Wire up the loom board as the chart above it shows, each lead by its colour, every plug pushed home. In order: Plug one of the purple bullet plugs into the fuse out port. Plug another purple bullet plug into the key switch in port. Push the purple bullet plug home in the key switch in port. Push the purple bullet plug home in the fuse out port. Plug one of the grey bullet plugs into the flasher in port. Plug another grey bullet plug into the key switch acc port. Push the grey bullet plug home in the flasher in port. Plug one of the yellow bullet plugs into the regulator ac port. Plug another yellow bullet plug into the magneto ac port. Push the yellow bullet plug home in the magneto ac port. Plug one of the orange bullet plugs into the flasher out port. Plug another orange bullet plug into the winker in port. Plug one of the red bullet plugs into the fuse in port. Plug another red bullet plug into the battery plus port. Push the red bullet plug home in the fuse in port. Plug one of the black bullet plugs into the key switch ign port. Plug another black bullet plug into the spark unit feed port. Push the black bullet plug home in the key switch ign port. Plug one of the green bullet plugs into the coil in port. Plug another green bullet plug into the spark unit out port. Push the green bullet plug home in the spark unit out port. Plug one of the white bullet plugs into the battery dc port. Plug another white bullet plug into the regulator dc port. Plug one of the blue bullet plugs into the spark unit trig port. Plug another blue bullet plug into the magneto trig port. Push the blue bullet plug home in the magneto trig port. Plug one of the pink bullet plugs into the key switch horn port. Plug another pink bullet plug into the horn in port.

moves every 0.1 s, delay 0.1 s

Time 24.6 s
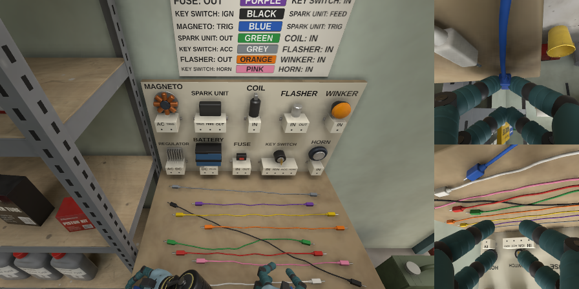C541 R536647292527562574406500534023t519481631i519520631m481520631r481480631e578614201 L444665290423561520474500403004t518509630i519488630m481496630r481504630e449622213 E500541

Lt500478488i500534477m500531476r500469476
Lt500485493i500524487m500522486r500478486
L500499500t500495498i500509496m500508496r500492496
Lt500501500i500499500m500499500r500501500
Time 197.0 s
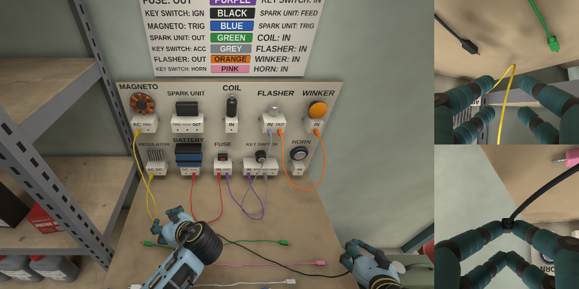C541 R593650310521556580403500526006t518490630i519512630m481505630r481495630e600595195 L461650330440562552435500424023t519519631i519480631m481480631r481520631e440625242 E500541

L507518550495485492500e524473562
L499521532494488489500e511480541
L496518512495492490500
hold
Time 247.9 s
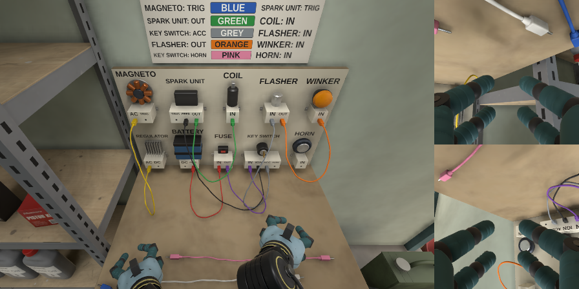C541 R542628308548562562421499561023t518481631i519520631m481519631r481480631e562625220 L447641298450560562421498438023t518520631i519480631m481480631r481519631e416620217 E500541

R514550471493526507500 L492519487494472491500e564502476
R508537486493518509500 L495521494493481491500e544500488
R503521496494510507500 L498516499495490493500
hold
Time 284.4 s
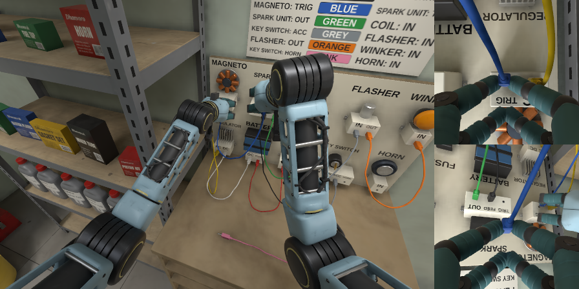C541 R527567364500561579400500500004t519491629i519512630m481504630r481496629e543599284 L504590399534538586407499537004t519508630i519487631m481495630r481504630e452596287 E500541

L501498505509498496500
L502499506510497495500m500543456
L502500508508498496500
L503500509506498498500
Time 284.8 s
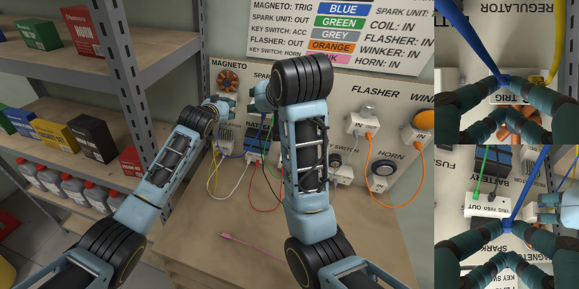C541 R527567364500561579400500500004t519491629i519512630m481504630r481496629e543599285 L504590400533530590406500535004t519508629i519487631m481495630r481504630e452597287 E500541

L504501512
L505502514
L504502510
L503502509t500469477
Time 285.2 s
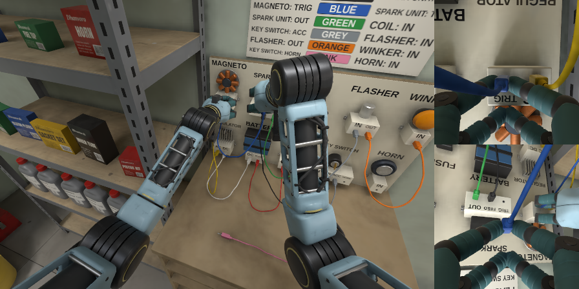C541 R527567364500561579400500500004t519491629i519512630m481504630r481496629e543599285 L505590402532526591406499533004t519506628i519486632m481495630r481504630e453597287 E500541

hold
hold
hold
hold
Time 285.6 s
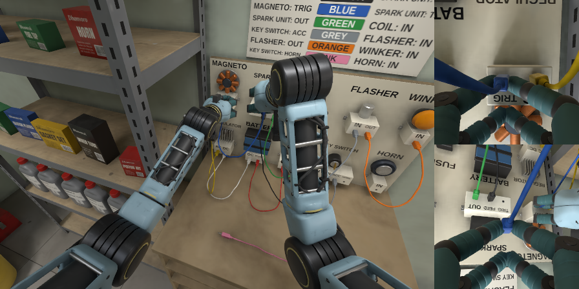C541 R527567365500561579400500500004t519491629i519512630m481504630r481496629e543599286 L505590404531526591406499533004t519506628i519486632m481495630r481504630e454596288 E500541

hold
hold
hold
Rt499532479i501453452
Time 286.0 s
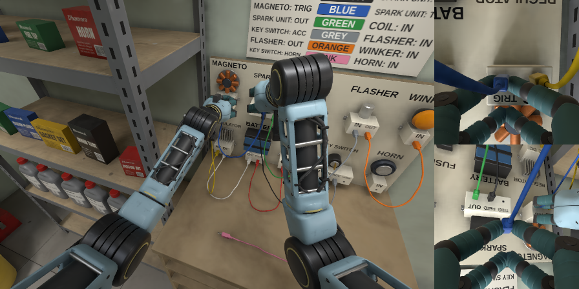C541 R527567365500561579400500500004t519491629i519512630m481504630r481496629e543599286 L505590404531526591406499533004t519506628i519486632m481495630r481504630e454595288 E500541

hold
hold
hold
hold
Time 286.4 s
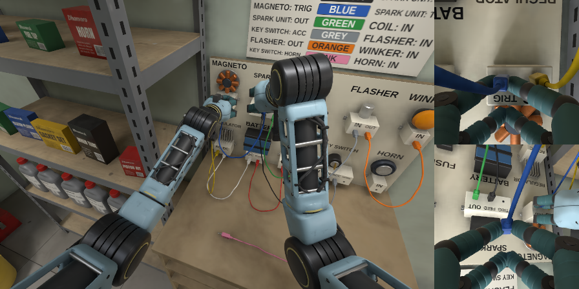C541 R527567365500561579400500500004t518490630i519511630m481504630r481496629e543599286 L505590404531526591406499533004t519506628i519486632m481495630r481504630e454595288 E500541

hold
hold
hold
hold
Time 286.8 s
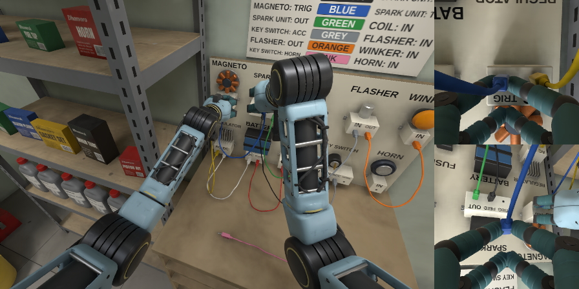C541 R527567365500561579400500500004t517490630i519511630m481504630r481496629e543599286 L505590404531526591406499533004t519506628i519486632m481495630r481504630e454595288 E500541

hold
hold
hold
hold
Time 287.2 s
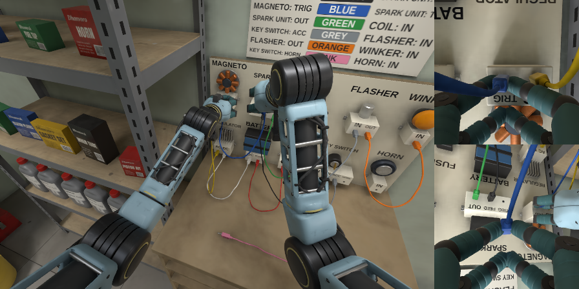C541 R527567365500561579400500500004t517490630i519511630m481504630r481496629e543599286 L505590404532526591406499533004t519506628i519486632m481495630r481504630e454595288 E500541

L501502504t500474483i500545465m500538467r500462466
L501501501t500489495i500521491m500517491r500483490
L501500500t500501500i500499500m500499500r500501500
L501500498t500503500i500497500m500497500r500503500
L501499497t500505500i500496500m500495500r500504500
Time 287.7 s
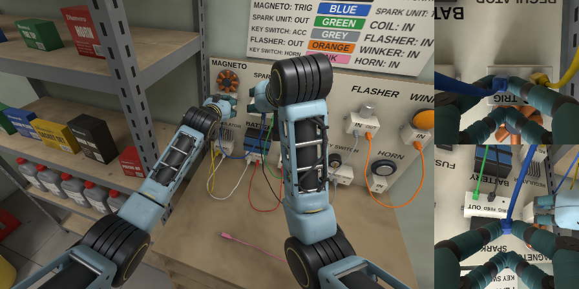C541 R527568364500561579400500500004t517490630i519511630m481504630r481496629e543599285 L505589403532526591406499533006t519507628i519485632m481494630r481505630e454596287 E500541

L500499496500501499500i500497499r500503499
L498501494i500499499
L496502489t500502501
L493502480t500501500r500501500
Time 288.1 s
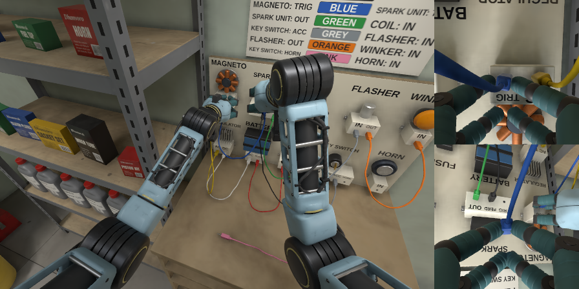C541 R527568364500561579400500500004t517490630i519511630m481504630r481496629e542599284 L505589401532526591406500533014t519511628i519481632m481489630r481509630e453597285 E500541

Rt501533478i500454453 L490501473t500501500
L492500477
L495499487t500500501m500497500r500506501
Lt500502502i500501500m500496501
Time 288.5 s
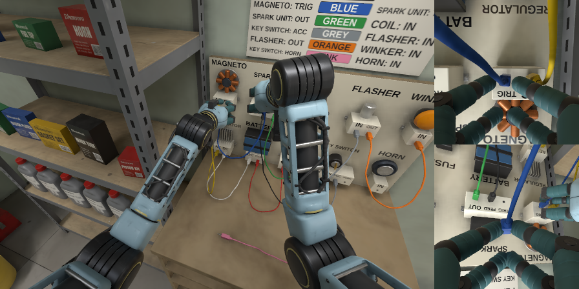C541 R527567364500561579400500500004t518490630i519511630m481504630r481496629e543599284 L502590394533526591406500534014t519513629i519482631m481489630r481509630e450604281 E500541

Lt500503502m500496501r500506501
Lm500497501
Lt500502501i500501500
Lt500496500i500506500m500505500r500496500
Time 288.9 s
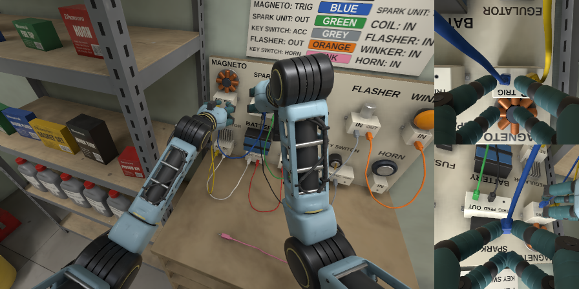C541 R527568364500561579400500500004t518490630i519511630m481504630r481496629e543599284 L502590393533526591406500534016t519515631i519483631m481485631r481516631e449604280 E500541

L500499499m500505500
Lt500495500i500506500m500505500
L501499501t500497499i500505498m500505498r500496498
L501499502t500488495i500519491m500519491r500482492
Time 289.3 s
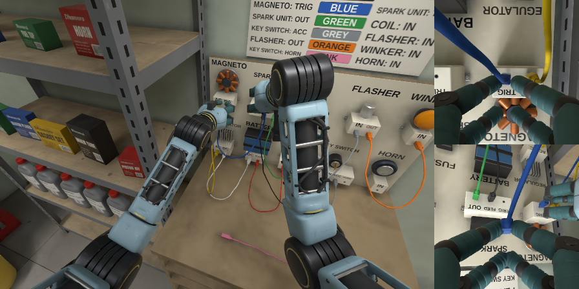C541 R527568364500561579400500500004t518490630i519511630m481504630r481496629e543599284 L502590393533526591406500534006t519511631i519489631m481489631r481512631e449604280 E500541

L502499505t500496498i500507497m500507497r500494498
L503500508t500491496i500516493m500514493r500486494
L504500510
L505502512t500495498i500509496m500507497r500493497
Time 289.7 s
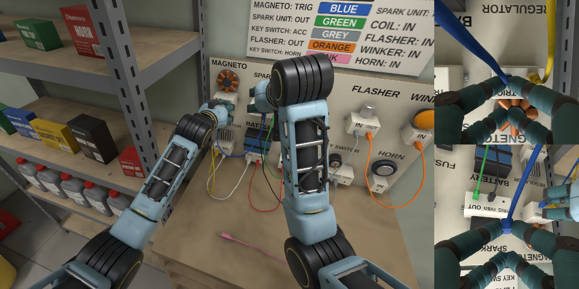C541 R527567364500561579400500500004t518490630i519511630m481504630r481496629e543599285 L503590395533526591406500534000t519508629i519492630m481495629r481507629e450603282 E500541

L506502514t500498500i500505498m500503499r500498499
L506503515
hold
Lt500497499i500507498m500504498r500496498
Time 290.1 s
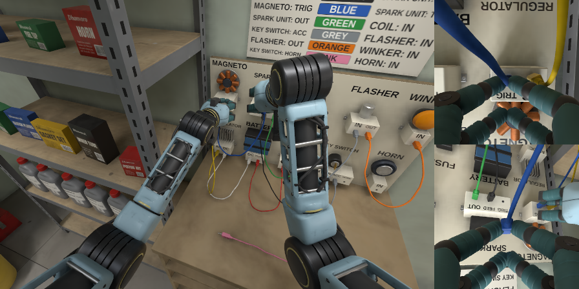C541 R527567365500561579400500500004t518490630i519511630m481504630r481496629e543599286 L504590399533527591406500534001t519509630i519492629m481495629r481508629e452600285 E500541

hold
Lt500496499m500505498r500495498
Lt500495498i500509497m500506497r500494497
Lr500493497
L502502504t500498500i500504499m500502499r500498499
L501501502t500505501i500495501m500493501r500506501
L500501501t499510501i500489502m500487502r500512502e503502498
